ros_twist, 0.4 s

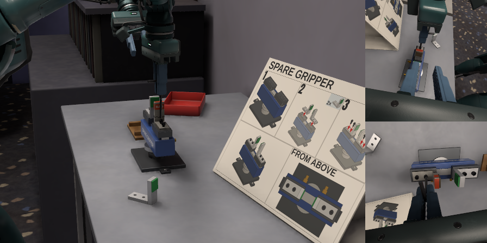R 452 34 198, 1 0 -100, -16 99 0, 5. L 435 173 264, 0 -81 -58, -100 1 -1, 26. Base. Camera 144 -1207 541, 27 91 -31, 96 -28 0

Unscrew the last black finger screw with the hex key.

right_twist: {linear: {x: 0.000, y: 0.000, z: 0.001}, angular: {x: 0.01, y: 0.00, z: -2.21}}
right_gripper: {position: 0.000}
left_twist: {linear: {x: 0.000, y: 0.000, z: 0.000}, angular: {x: 0.00, y: 0.00, z: 0.00}}
left_gripper: {position: 0.026}
cmd_vel: {linear: {x: 0.000, y: 0.000}, angular: {z: 0.000}}
